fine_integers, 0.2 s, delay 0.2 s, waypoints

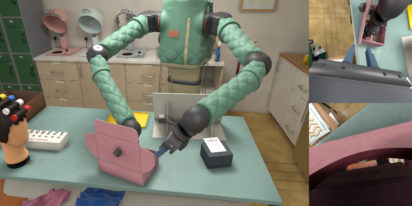R 942 -46 899, 10 -2 -99, -12 -99 1, 69. L 1013 115 1101, -9 -58 -81, -99 13 1, 33. Base. Camera 1652 297 1638, -85 -27 -45, -30 95 0
94225,-4646,89907,31149,-1931,1565,6916,101299,11548,110133,17272,-19509,5485,3276,0,0,0

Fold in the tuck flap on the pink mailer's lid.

94254,-4656,91470,31158,-1935,1592,6916,101327,11215,109703,17316,-19427,5455,3276,4,4,4
